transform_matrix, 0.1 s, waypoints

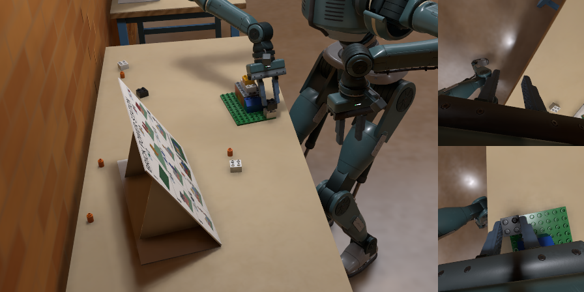R 297 -16 59, 13 40 -91, 95 -32 -1, 30. L 372 379 167, 0 0 -100, 95 -31 0, 39. Base. Camera 1271 1176 977, -45 -69 -58, -82 57 -4
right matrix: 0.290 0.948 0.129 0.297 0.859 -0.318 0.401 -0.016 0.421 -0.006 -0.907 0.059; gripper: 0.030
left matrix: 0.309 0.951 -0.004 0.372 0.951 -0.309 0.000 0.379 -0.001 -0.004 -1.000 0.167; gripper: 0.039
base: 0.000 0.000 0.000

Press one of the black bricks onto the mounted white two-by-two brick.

right matrix: 0.291 0.948 0.130 0.297 0.859 -0.319 0.401 -0.017 0.421 -0.005 -0.907 0.059; gripper: 0.022
left matrix: 0.314 0.949 -0.006 0.371 0.949 -0.314 -0.003 0.379 -0.004 -0.005 -1.000 0.167
base: -0.001 0.000 0.000
